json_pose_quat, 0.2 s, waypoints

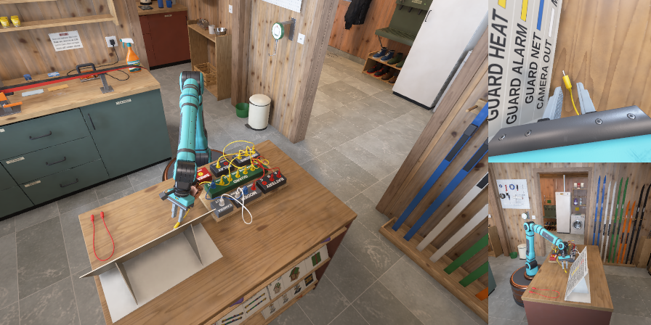R 739 -154 47, 24 -26 -94, -73 -69 0, 28. Base. Camera 1442 -65 979, -71 20 -67, 23 97 4
{"arm": {"position": [0.739, -0.154, 0.047], "rotation": [0.072, 0.903, -0.390, 0.165], "gripper": 0.028}, "base": [0.000, 0.000, 0.000]}

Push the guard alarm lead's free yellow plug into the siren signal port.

{"arm": {"position": [0.746, -0.162, 0.056], "rotation": [0.075, 0.903, -0.389, 0.168]}}
